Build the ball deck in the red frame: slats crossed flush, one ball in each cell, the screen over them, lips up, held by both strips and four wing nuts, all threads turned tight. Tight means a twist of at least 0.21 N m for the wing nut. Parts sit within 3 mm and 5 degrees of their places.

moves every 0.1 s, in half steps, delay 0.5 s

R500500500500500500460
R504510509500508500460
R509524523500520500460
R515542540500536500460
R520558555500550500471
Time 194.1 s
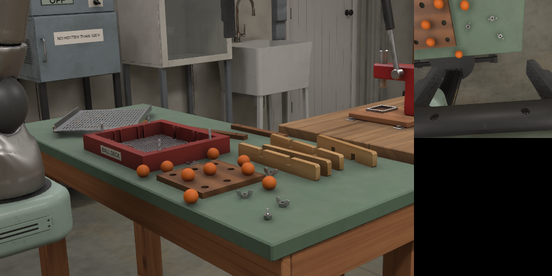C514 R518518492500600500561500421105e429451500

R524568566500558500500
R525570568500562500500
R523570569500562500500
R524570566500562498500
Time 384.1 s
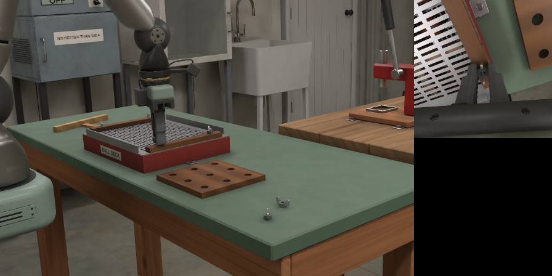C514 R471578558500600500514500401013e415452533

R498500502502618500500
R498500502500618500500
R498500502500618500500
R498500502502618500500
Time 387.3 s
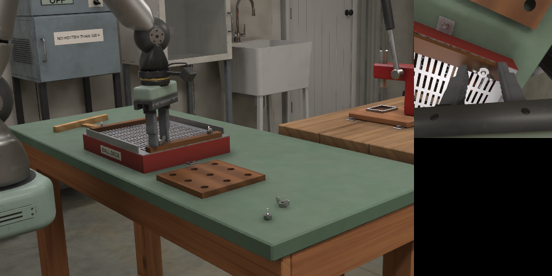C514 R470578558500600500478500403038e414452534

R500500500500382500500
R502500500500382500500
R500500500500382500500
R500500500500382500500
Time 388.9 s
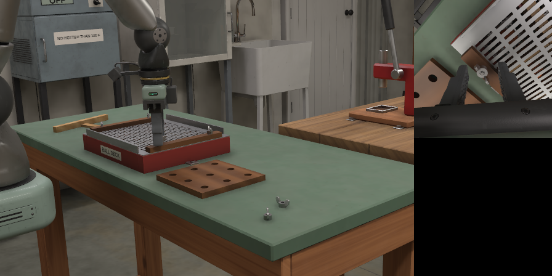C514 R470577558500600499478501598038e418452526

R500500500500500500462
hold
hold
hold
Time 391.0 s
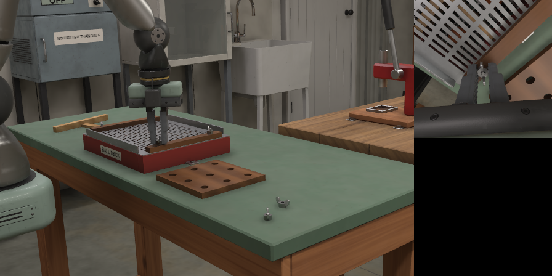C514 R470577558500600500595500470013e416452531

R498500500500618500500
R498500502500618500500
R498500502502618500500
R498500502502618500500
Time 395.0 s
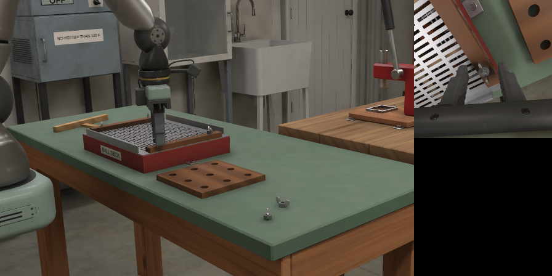C514 R470577558500600500553500415038e415452532

R500500500500384500500
R500500500500382500500
R500500500500382500500
R500500500500382500500
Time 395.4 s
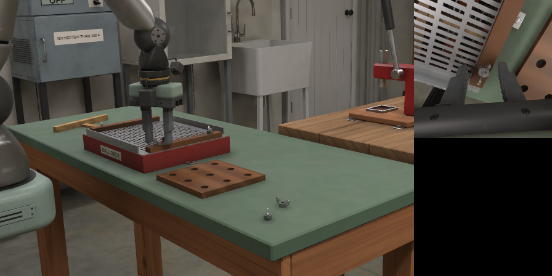C514 R470577558500600500598500478038e416452530

R500500500500382500500
R500500500500382500500
R500500500500382500500
R500500500500386500500
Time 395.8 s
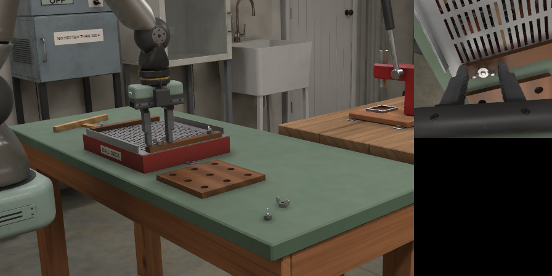C514 R470577558500600500578500562038e417452528

R500500500500422500500
hold
R500500500500494500500
hold
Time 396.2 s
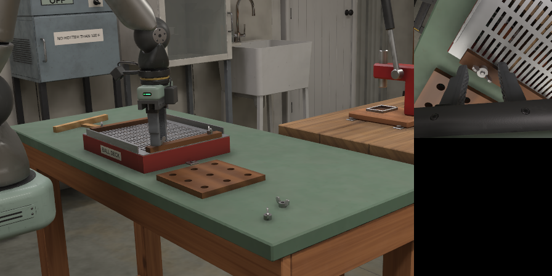C514 R470577558500600500500500600038e418452526

hold
R500500500500502500462
hold
hold
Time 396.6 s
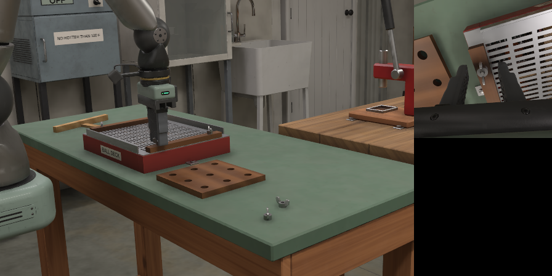C514 R470577558500600500456501590038e419452525

hold
R498500502500502500500
R498500502500540500500
R498500502502588500500
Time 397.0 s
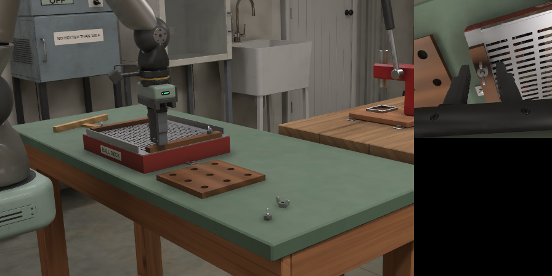C514 R470577557500600499456501590013e419452525

R498500502502612500500
R498500502500618500500
R498500502500620502500
R498500502500620502500
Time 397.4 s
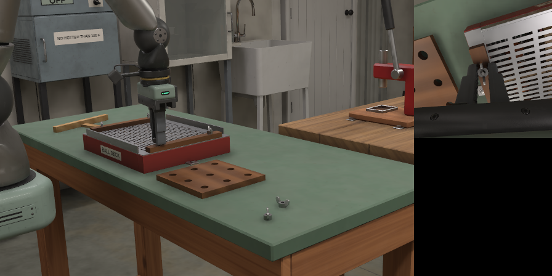C514 R470577557500600499476501597013e419452525

R498500500500618500500
R498500500500618500500
R498500500500620500500
R498500500500620500500
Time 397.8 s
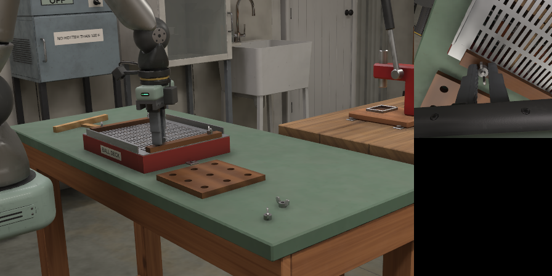C514 R470577558500600500551500586013e417452527

R498500500500620500500
R498500500500618500500
R498500500500618500500
R498500500500620500500
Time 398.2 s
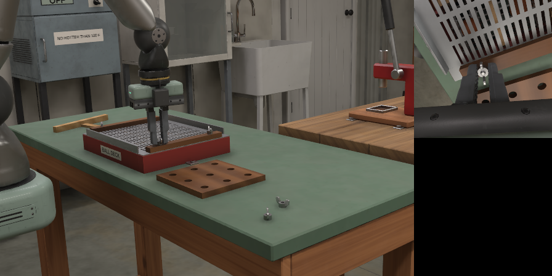C514 R470577558500600500599500514013e416452530

R498500500500620500500
R498500500502618500500
R498500500502618500500
R498500500500620500500
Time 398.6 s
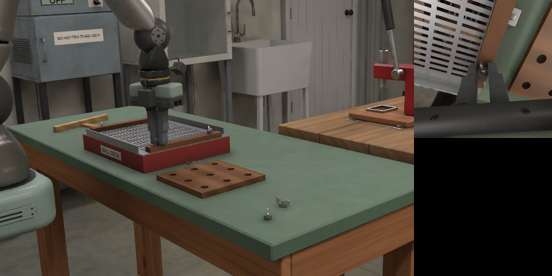C514 R470578558500600499565499424013e416452532

R498500502500620502500
R498500502500618502500
R498500502500618500500
R498500502500618500500
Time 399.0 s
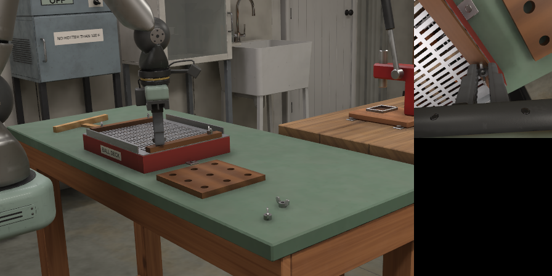C514 R470578557501600500492500400013e415452534

R498500502502618500500
R498500502502618500500
R498500502500618500500
R498500500500618500500
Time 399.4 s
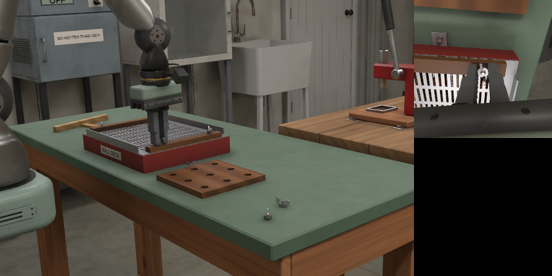C514 R470578557500600499411500454013e414452536

R498500500500618500500
R498500500500614500500
R498500500500578500500
R498500500500532502500
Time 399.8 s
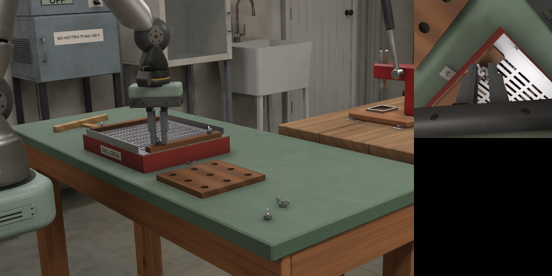C514 R470578558500600500409500541012e413452538

hold
hold
R496500501500498500526
hold
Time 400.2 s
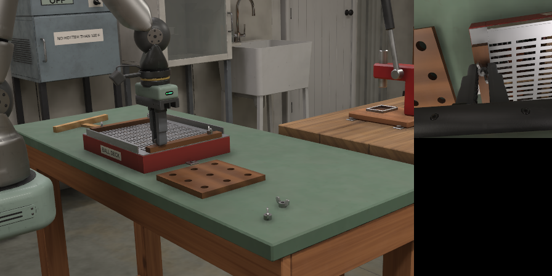C514 R471578558501600500453500588012e411452541

hold
hold
R502500500500482500500
R500500500500436500500
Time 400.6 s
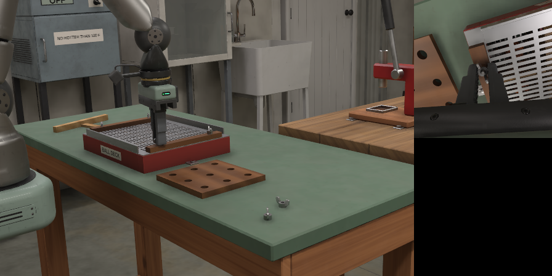C514 R470578558500600500456500590030e411452541

R500500500500398500500
R500500500500384500500
R500500500500382500500
R500500500500382500500
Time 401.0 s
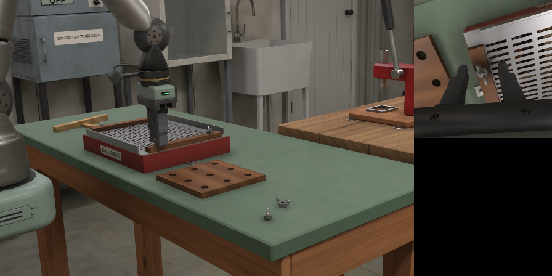C514 R470578558500600500445500584038e411452541

R500500500500382500500
R500500500500382502500
R500500500500382502500
R500500500500382500500
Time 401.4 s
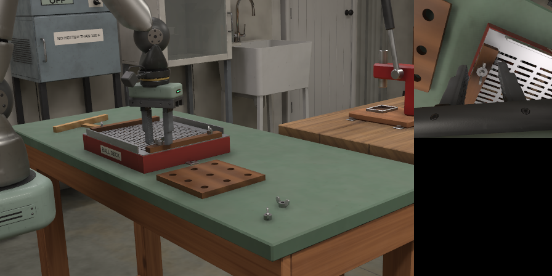C514 R470578558500600500403500522038e413452538

R500498500500382500500
R500498500500382500500
R500500500500384500500
R500500500500382500500
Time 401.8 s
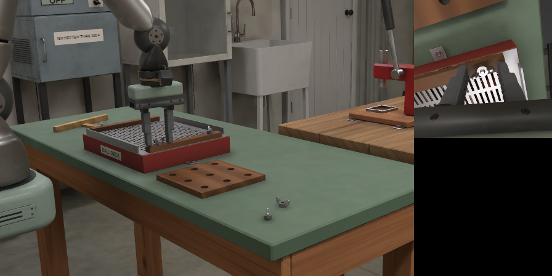C514 R470578558500600500422500438038e414452536

R500500500500400500500
R500500500500446500500
hold
R500500500
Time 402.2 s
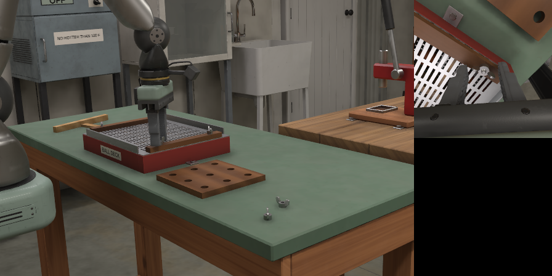C514 R470577558500600500500500400038e415452534

hold
R500500500500500500462
hold
hold
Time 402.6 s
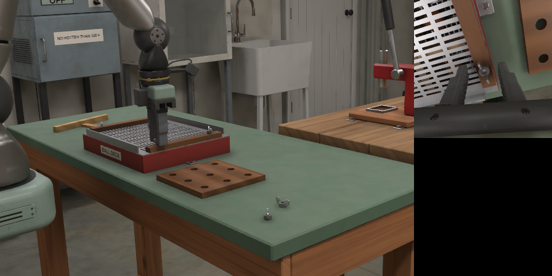C514 R470577558500600500545500411038e415452533

hold
hold
hold
R498500502500516500500
R498500502500554500500
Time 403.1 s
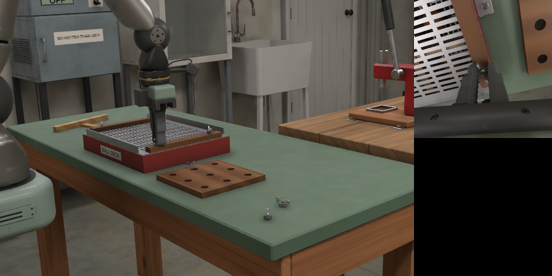C514 R470577557500600500545500411012e415452533

R498500502500586500500
R498500502500598500500
R498500502502600500500
R498500502502600500500
R498500502500602500500
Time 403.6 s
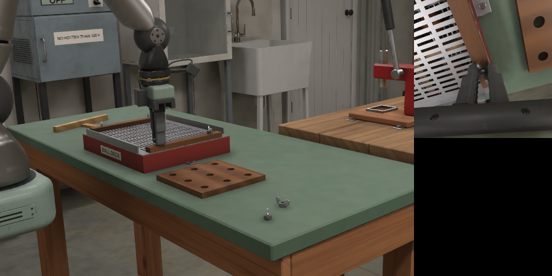C514 R470577557500600500528499404012e415452533

R498502502500602500500
R498502500502600500500
R498502500502600500500
R498502500500598502500
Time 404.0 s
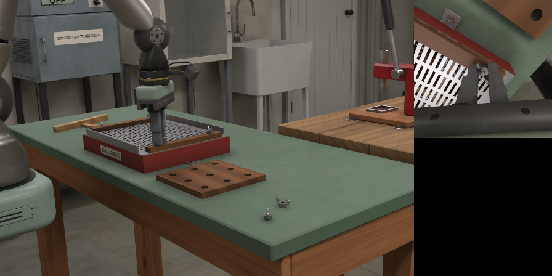C514 R470578558500600500456500410012e414452535

R498502500500590502500
R498502500500578500500
R498502500500564500500
R498502500500548500500
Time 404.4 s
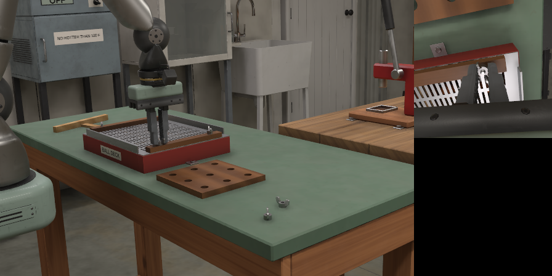C514 R470578558501600500406501465012e413452536

R498502500500530502500
R498502500500516502500
R498502500500512500500
R498502500500512500500
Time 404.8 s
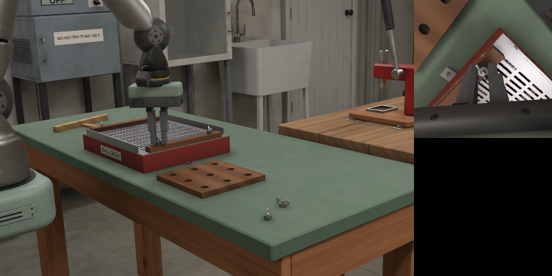C514 R470578558500600500402500521012e413452538

R498502500500512502500
R498502500500510502500
hold
hold
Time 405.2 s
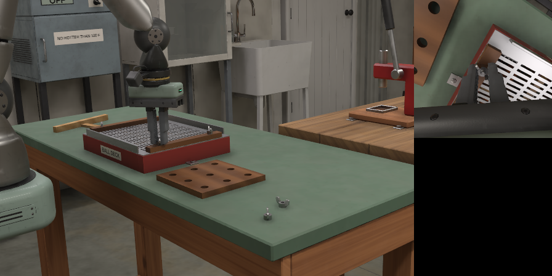C514 R470578558500600500406501533013e412452539

R500500500500500500500
hold
hold
hold
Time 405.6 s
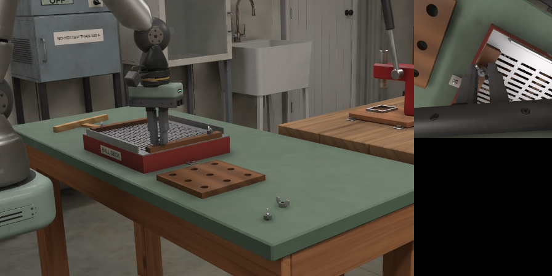C514 R470578558500600500407500536013e412452539

R500500500500502500524
hold
hold
R500500500
hold
